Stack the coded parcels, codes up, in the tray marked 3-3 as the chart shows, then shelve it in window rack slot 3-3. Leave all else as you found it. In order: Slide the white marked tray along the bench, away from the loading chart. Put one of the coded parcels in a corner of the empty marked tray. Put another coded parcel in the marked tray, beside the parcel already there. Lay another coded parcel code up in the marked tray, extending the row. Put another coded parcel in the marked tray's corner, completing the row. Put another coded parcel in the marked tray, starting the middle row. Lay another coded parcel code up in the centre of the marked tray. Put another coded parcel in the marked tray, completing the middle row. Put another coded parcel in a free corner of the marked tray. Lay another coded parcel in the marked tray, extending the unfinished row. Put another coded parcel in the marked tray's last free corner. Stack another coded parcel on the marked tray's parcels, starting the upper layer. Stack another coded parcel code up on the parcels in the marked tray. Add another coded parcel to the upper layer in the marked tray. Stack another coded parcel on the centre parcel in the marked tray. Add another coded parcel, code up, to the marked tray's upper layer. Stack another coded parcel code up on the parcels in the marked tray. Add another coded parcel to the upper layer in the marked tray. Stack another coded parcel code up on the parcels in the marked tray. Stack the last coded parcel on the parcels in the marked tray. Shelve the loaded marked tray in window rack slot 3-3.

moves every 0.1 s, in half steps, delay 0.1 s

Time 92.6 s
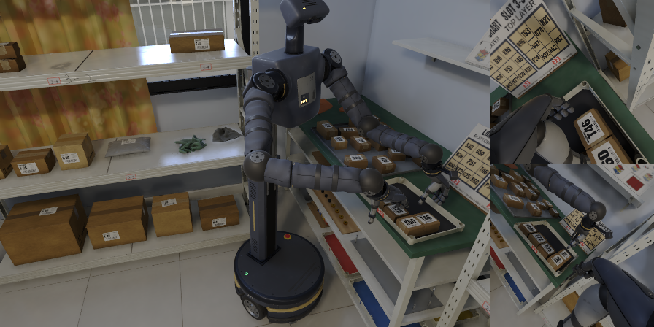C531 R605672451511599508583486554096t515488623i521606624m504606625r487607622l472604602e505626453 L672700496475597493407474475080t515500625i521406626m504406625r488406622l472405607e628653567

L504494523
L510488550499500498500
L515484574
L516482592501502497500t500503500i500497500m500497500r500497500l500498499
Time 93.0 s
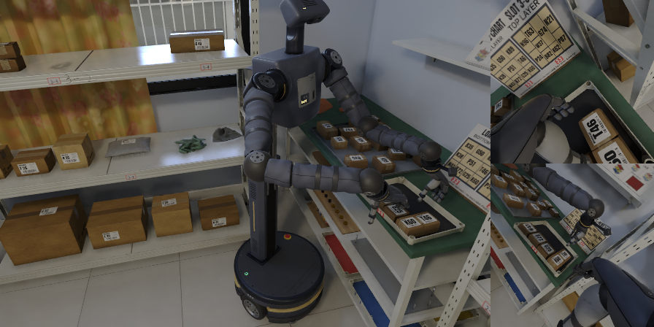C531 R605672451511599508583486554096t515488623i521606624m504606625r487607622l472604602e505626453 L674699503476597493406475475080t515500625i521406626m504406625r488406622l472405607e630658576

L518484600501502497500e527524597
L519488602501502497500l500498499e530516602
L518490605502502496500e517514599
L518494605e506514596
